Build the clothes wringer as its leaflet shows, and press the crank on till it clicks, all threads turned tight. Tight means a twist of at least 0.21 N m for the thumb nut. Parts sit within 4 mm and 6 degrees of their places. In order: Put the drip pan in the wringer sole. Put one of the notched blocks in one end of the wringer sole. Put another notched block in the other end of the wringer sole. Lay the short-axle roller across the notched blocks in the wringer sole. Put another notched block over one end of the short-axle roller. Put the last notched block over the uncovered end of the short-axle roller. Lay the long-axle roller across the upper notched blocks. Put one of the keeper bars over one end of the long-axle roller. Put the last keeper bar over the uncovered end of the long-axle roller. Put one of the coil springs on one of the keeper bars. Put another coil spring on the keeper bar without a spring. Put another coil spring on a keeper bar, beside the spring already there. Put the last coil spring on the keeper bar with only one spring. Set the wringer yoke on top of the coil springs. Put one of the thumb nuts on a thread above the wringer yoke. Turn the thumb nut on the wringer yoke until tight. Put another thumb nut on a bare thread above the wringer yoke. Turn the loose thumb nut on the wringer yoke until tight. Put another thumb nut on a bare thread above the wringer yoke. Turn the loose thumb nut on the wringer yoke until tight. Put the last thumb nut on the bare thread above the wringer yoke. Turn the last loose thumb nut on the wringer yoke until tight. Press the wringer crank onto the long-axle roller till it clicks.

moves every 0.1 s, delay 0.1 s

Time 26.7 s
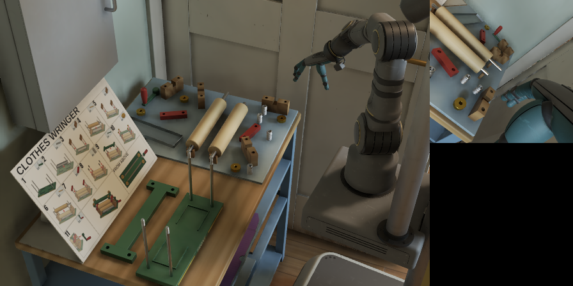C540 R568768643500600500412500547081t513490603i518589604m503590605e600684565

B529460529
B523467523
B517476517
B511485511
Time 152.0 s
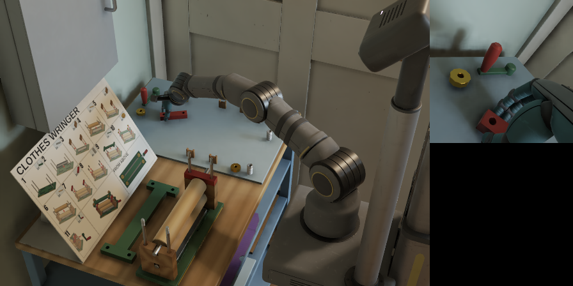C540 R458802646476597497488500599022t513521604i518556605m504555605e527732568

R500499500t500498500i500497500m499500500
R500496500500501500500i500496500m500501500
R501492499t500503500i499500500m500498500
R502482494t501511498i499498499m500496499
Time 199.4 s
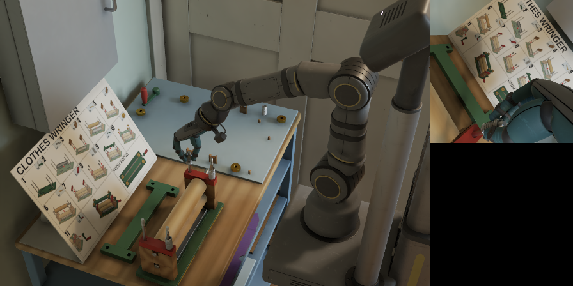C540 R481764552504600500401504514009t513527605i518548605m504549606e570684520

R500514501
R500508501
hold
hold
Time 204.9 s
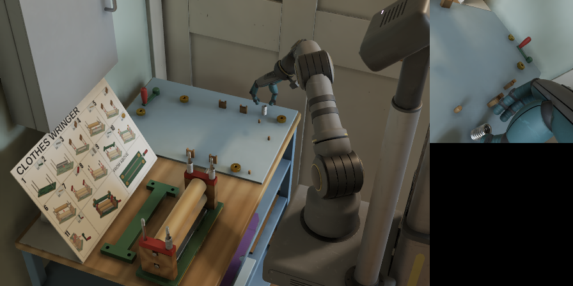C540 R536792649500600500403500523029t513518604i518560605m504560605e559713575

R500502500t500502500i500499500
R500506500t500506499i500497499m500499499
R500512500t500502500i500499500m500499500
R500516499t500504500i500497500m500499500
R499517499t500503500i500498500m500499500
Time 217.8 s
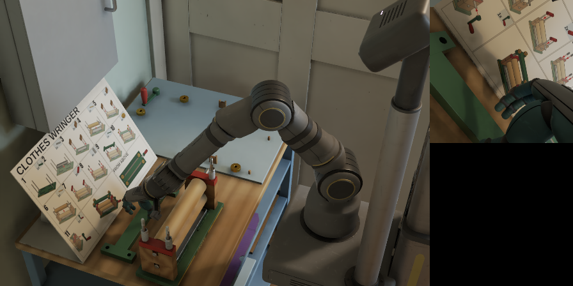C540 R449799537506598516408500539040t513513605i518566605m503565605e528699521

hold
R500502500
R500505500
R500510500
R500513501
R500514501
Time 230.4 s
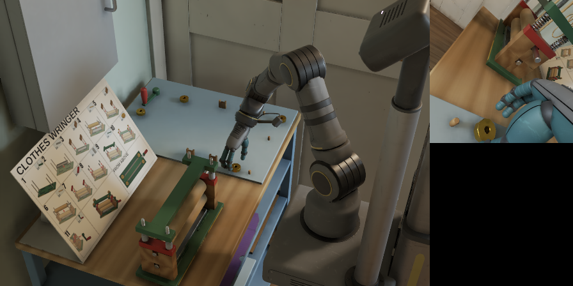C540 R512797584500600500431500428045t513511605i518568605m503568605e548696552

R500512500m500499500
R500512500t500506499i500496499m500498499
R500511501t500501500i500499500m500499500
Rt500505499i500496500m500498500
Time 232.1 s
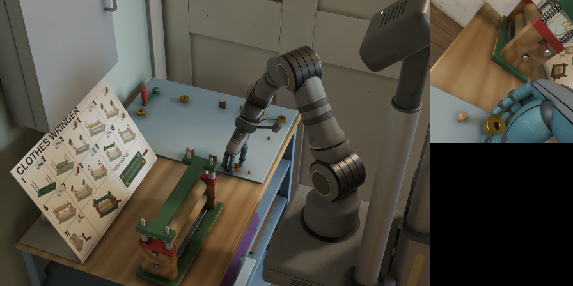C540 R512802584500600500431500428025t513519605i518556606m504557605e547698555

R500500500500500500500t501514497i499492498m500498499
R500497500t501518495i499489497m500495498
R499492500
R497482498500499500500i499488496m500494498
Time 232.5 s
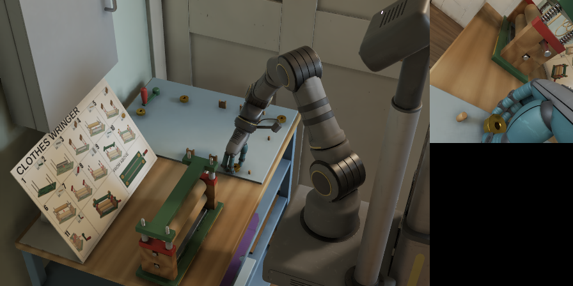C540 R512801584500600500431500427022t513521604i518555606m503557605e547698555

R493471496500497501500
R485458491500494502500
R478447485501491503500
R469439479501488504500
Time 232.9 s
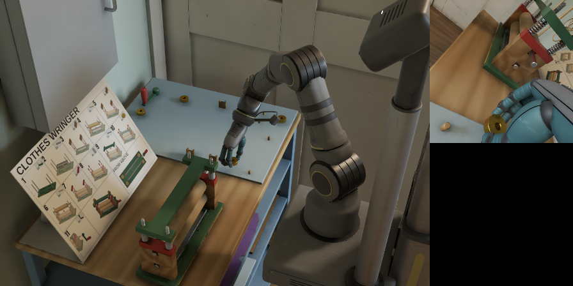C540 R510793582499600500434499425022t513521604i517555605m503556605e548695551

R463435473502485505500
R459434469502482507500
R458434467503481508500
R458435464503479508500
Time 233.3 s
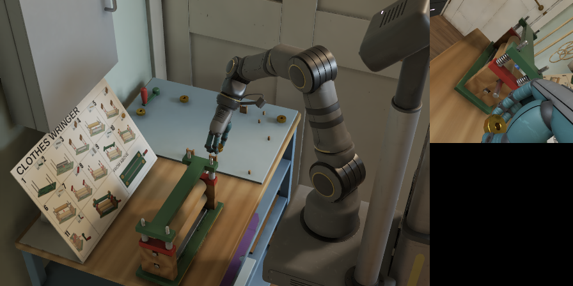C540 R498773574493600502446498416022t513521604i517555605m503556605e552690542

R458439461504478508500
R458447455505475508500
R456457450506473509500
R456470442507470508500
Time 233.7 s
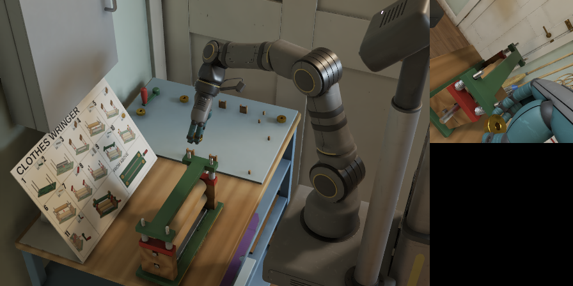C540 R485755563484599504468499405022t513521604i517555605m503556605e553688536

R457481436507467506500
R461490431507465503500
R466494427507464500500
R474497425506463497500
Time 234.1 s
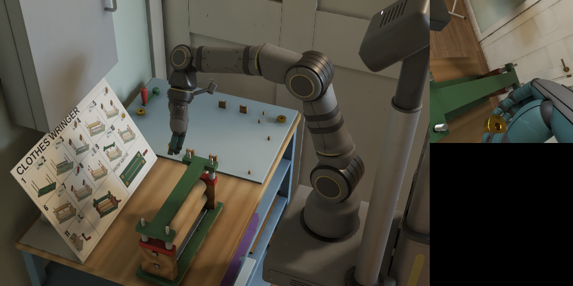C540 R472749543477597505502505400022t513521604i517555605m503556605e549689534

R480497424506464494500
R489497424505464491500
R496498424504465488500
R503500425502465487500
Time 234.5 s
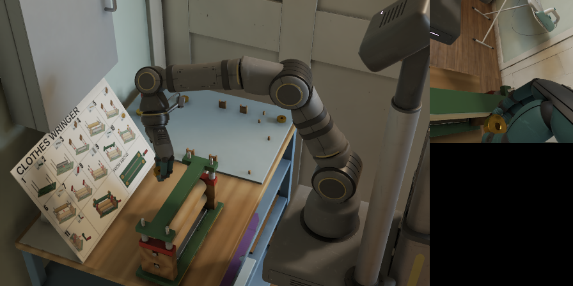C540 R466748520482598503540510409022t513521604i517555605m503556605e540692531

R509503427501467487500
R512508436500470488500
R514512446500475490500e478517476
R512514461500482493500
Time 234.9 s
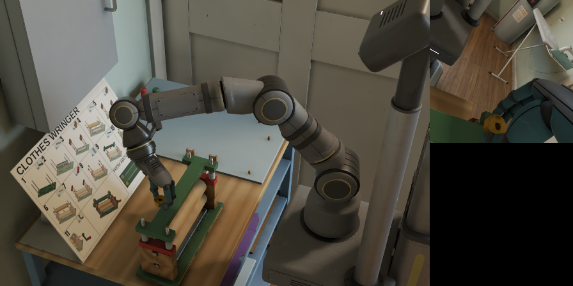C540 R469749498495600501570504428022t513521604i517555605m503556605e529699526

R509513474499489496500
R505509487499494498500
hold
R501502499
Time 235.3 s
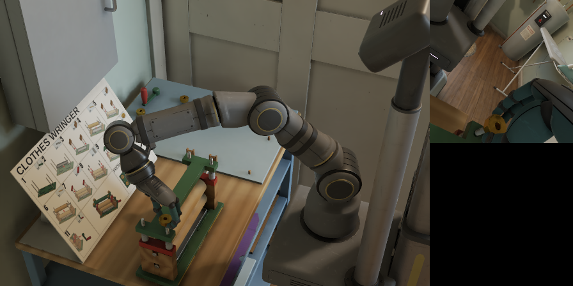C540 R471753489500600500578500438022t513521604i517555605m503556605e525702521

hold
hold
R501501502500500499500
R501503502501500498500
R501505502
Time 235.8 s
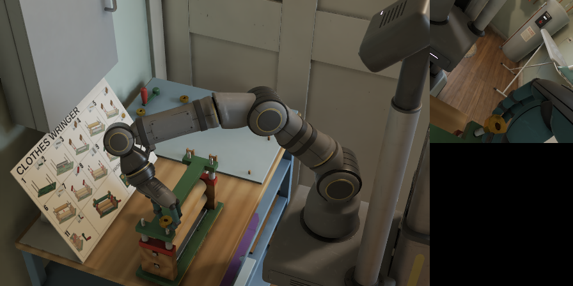C540 R472754489500600500579499438022t513521604i517555605m503556605e525702520

R501506502
R501508502
R501509502
R500507501
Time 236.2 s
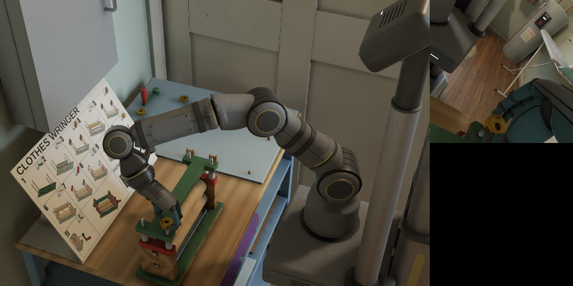C540 R472755490502600501579499438022t513521604i517555605m503556605e524703520

hold
hold
hold
hold
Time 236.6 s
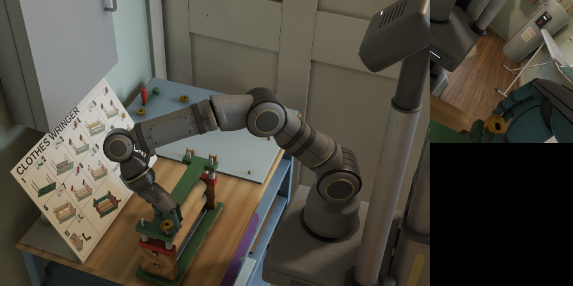C540 R472757490502600501579499438022t513521604i517555605m503556605e524703521

R500501501
R500503501
R500505501
R501507501
R501507501
R501506501
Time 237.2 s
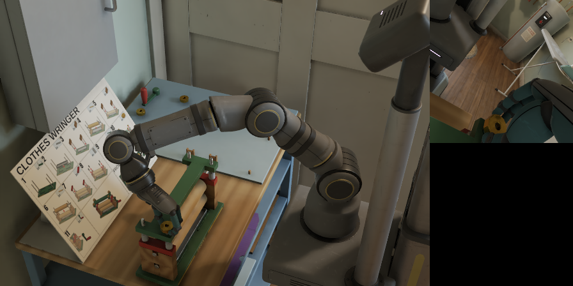C540 R472759490502600501579499439022t513521604i517555605m503556605e524703521

hold
hold
hold
R500501500500512500500t501516496i500490497
R500500500500525500500
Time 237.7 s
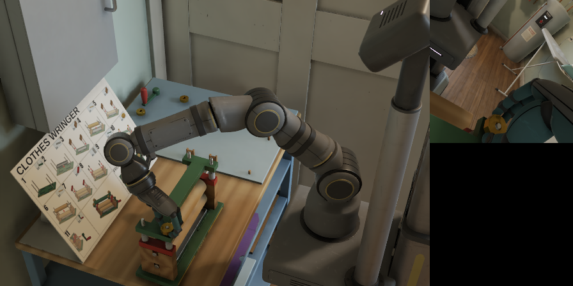C540 R472760490502600501579499438022t513521604i517555605m503556605e524703521

R500500500500545500500t501515497m500496499
R500500499500561500500t502514497i500491498
R500500499500572500500
R500501499500577500500
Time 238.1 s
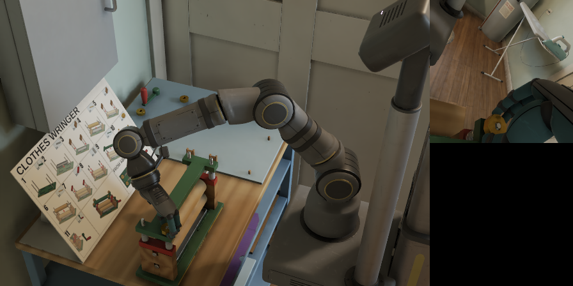C540 R472760489502600500552499415022t512520604i518554605m503556605e530698523

R500501500499578500500
R499501500499578501500
R499501500500577501500
R499501501500574500500
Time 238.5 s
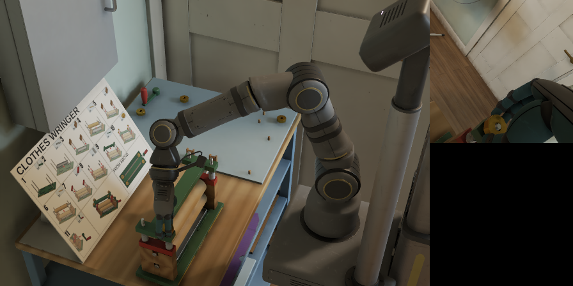C540 R472760489502600499474499403022t512520604i518554605m503556605e548688522

R499501501500567500500
R499501501499558501500
R499500501500550501500
R499501500500546501500
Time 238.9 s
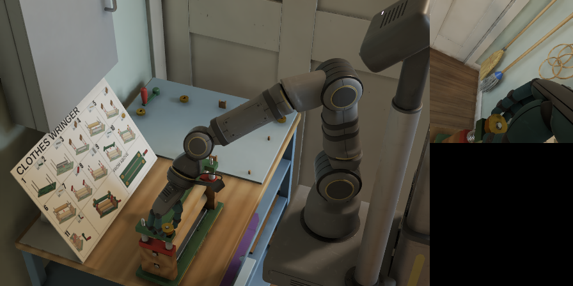C540 R472760489501600498415500447022t512521604i519555606m503557605e563685520

R499501500500545501500
R499501501500545501500
R499501501501547501500
R498501502501555501500t504512497i499490497m501494498
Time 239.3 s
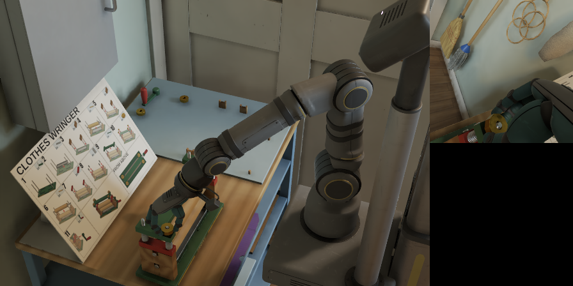C540 R471760488500600497400500492022t511522604i519555606m503557605e566684518

R498500502502565501500
R498500503502573501500
R498499502502578501500
R498500503502579501500
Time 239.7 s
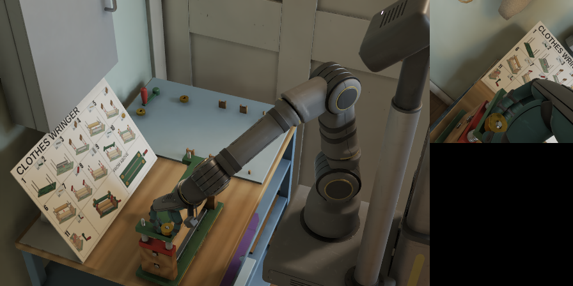C540 R471761489500600498414501551022t513522604i519556606m503557605e558685517

R499500503502580501500
R500500503502579500500
R500500503502577499500
R501500502502558499500
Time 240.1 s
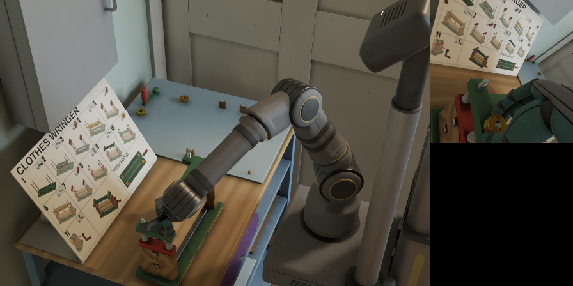C540 R471760489498600499480501598022t513521604i518555606m504556605e538693513

R501500502502536499500
R501500501
hold
R500500501
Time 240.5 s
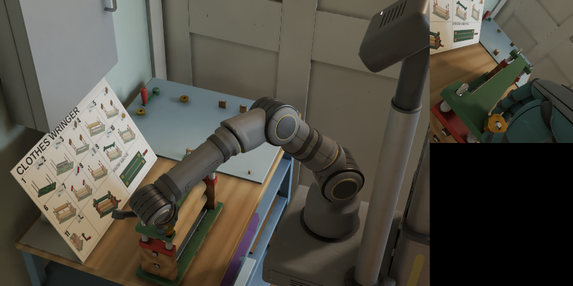C540 R471761490498600502530499595022t514521604i518555606m504556605e528700509

hold
R500500501500499500500t501511498i499492498m500497499
R501500501499492499500t500504499i500497499m500499499
R501500501499482498500t500499500i500501500m500501500
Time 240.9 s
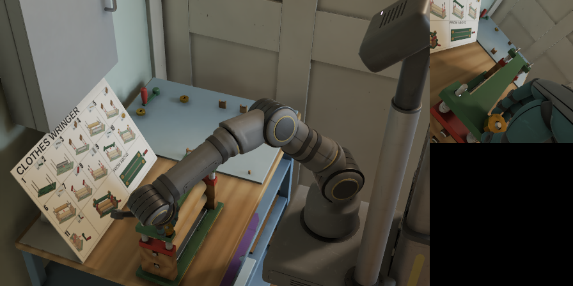C540 R471761490499600502531499595022t514521604i518555606m503556605e528701509

R501500501499463498500t500499500i500501500m500501500
R501500501499445499500t500498500i500502500m500502500
R500499500499430500500t499498500i500502500m500503500
R501499500500423500500t499496500i500506500m500505500
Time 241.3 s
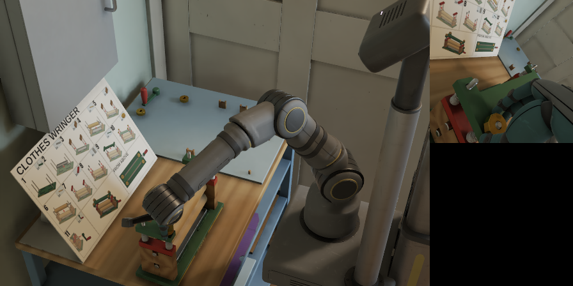C540 R471761489500600500493500600027t514518605i519557606m503558605e533696511

R501499500501421500500t499495500i500507500m500505501
R501499500501421500500t499497500i499505500
R501499501500425500500t499499500m500502500
R501499501500429500500
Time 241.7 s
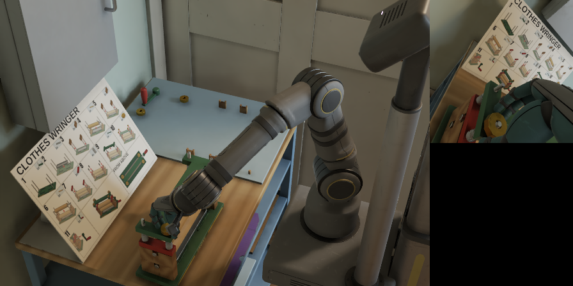C540 R471761489501600500422501562037t513514605i518564606m503563606e551687516

R500499501499435501500
R499498501499442502500
R498497502499448502500
R497497502499452502500
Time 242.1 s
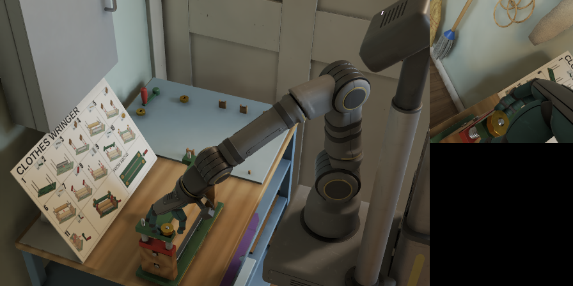C540 R472761489502600500400502498037t513514605i518564606m503564605e565684518

R497497502499452501500
R497498501499450501500
R498498500499448501500
R499499499499440501500
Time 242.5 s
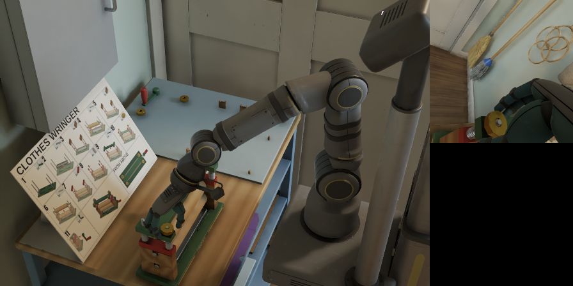C540 R472761489501600501413502450037t513514605i518564606m503564605e564684519

R499498499498432501500
R499498500498425501500
R499499501498421500500
R500499502499420500500
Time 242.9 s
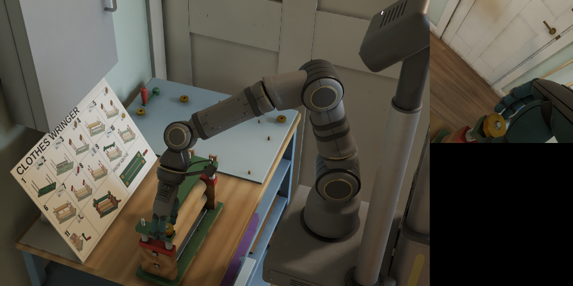C540 R471761489500600501465501406037t513514605i518564606m503564605e553686522

R501500502499419500500
R501500502499420499500
R501500503500422499500
R500501503500441499500
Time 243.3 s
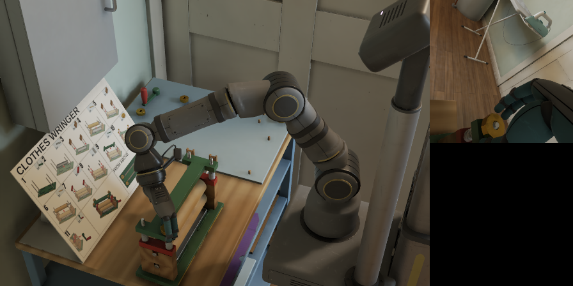C540 R471760489499600500547500412037t513514605i518564606m503564605e534695524

hold
R500500502
hold
hold
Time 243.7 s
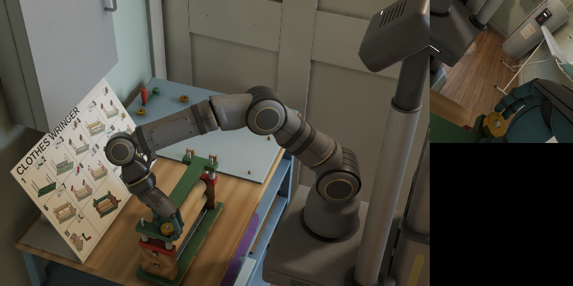C540 R471761489500600499578499438037t513514605i518564606m503564605e524703522

hold
Rt500503500i500496500m500498500
R501499501t500506500i500494500m500495500
R501499501500501500500i500494500
Rt500505500i500493500m500495500
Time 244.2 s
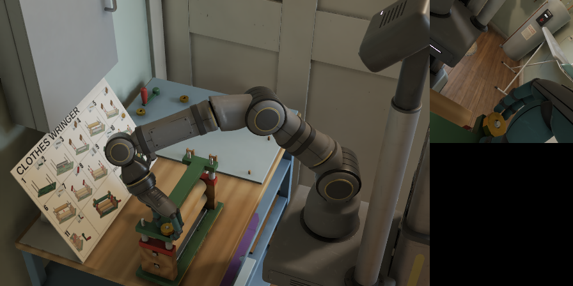C540 R471761489500600500578499438032t513516605i518561606m503562605e524703522

R501500501500502500500t500500499i500493500m500495500
R500500500500503500500i500498499m500495500
R500500501500509500500i500499499m500495500
R499499501500518500500t500502500i500495499m500500499
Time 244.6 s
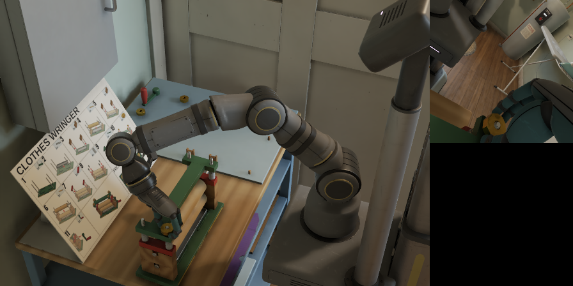C540 R472761489500600500577499437026t513518604i518556606m503556605e524702522

R499499501500534500500t501508499i500491498m500499499
R500499501500549500500t501512498i499489497m500498498
R499499501500563500500t501514498i499488497m500496499
R499499501500573501500t501513497
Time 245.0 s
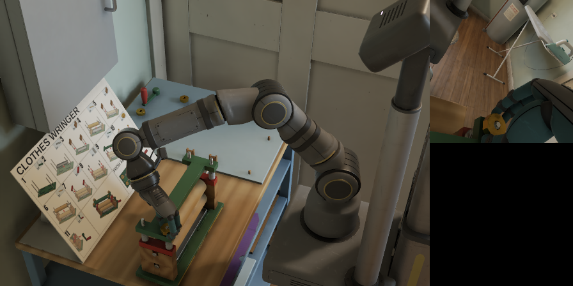C540 R472761489500600500557500418024t512519604i518555606m503556605e529698524

R499499501500578501500
R499500501500580501500t502513497
R499500502499581500500
R499500502499580500500
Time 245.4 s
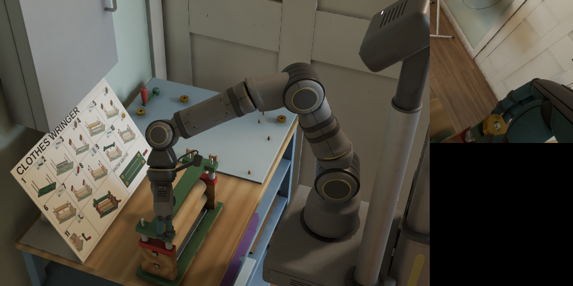C540 R471761489500600501483501401023t512519604i518554606m503555605e546689523

R500499503499571501500
R500499503500561501500
R500499502500552501500
R500500501500548501500
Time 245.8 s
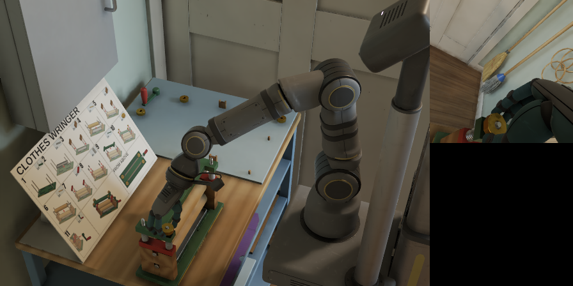C540 R471761489501600500418501442022t512521604i519555606m503556605e562685520

R500500501500546501500
R500500501500546501500i498486495m501495498
R500500501501547501500
R500500502501555501500t503510498i499487496
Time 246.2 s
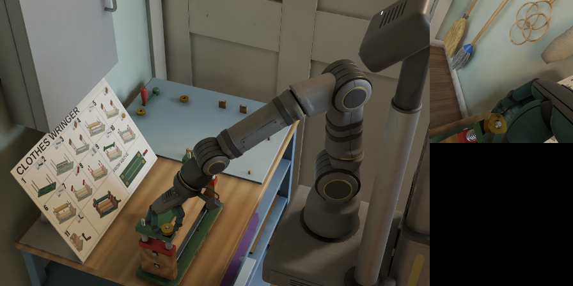C540 R471761489501600499401501489022t512521604i518556606m503556605e566684518

R500499502501565501500
R500499502501573501500
R499499502502578501500
R500499502502581501500
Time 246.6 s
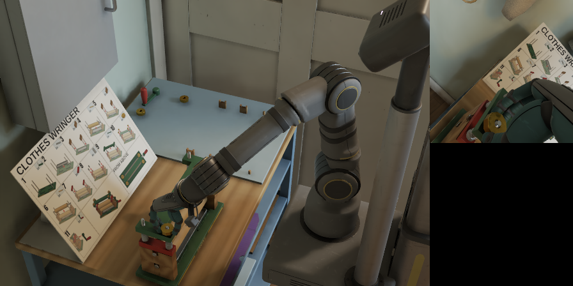C540 R471761489501600498413502548022t513521604i519556606m504556605e558685518

R500499501502582500500
R501499501502582500500
R501500501502579499500t502512497m500496499
R502500500502560499500
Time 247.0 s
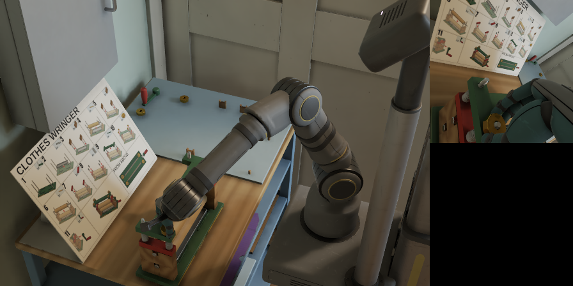C540 R471761490499600498479502598022t512520604i519555606m504555605e538693514

hold
R501499500501516499500
hold
hold
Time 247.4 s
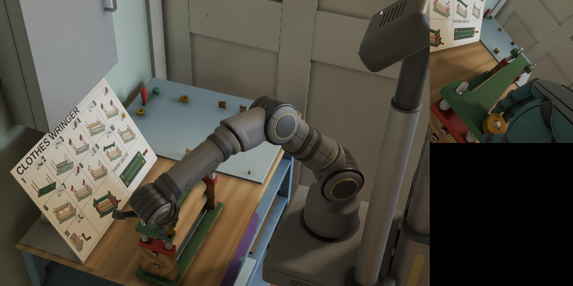C540 R471761490499600500530500596022t513520604i519555606m503555605e528700510

hold
R500499500500491499500t502510498i498490497m500497499
R500499500500480499500t501504499i499496499m500499499
R500499500500460500500t500499500i500501500m500501500
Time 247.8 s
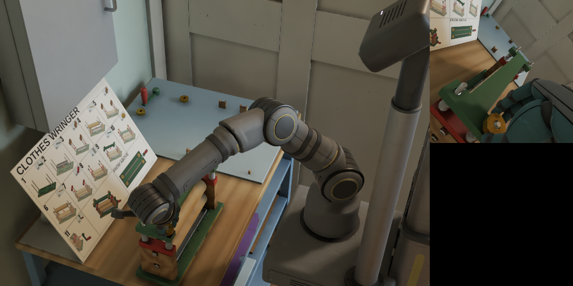C540 R471761490500600500530500595022t513520604i519555606m503555605e528700510

R500499500500442500500i501501500m500501500
R500499500500429500500t499498500i501501500m500502500
R500499501501423500500t499497500i500502500m500502500
R500499501501421500500t499495500i500505499m500505500
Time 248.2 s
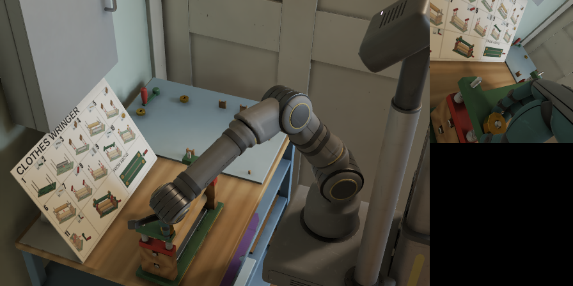C540 R471761489500600499481501598026t513518604i519558606m503557605e537693513

R500499501501421500500i499508499m500506500
R501499500501425500500t500498500i499506499
R501499500500429500500i499503500
R501499500499436501500
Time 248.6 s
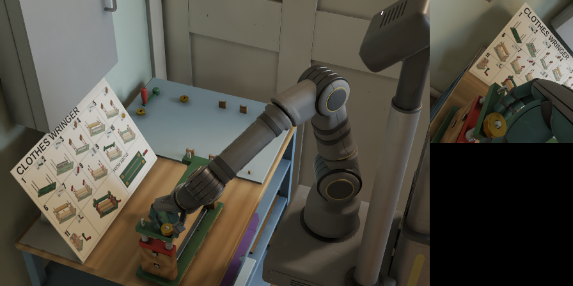C540 R471761489501600500415501553037t513514604i518564605m503563605e556686517

R499498501499443501500i500499500
R498497502499449502500
R497497502499452502500
R497498502499452502500
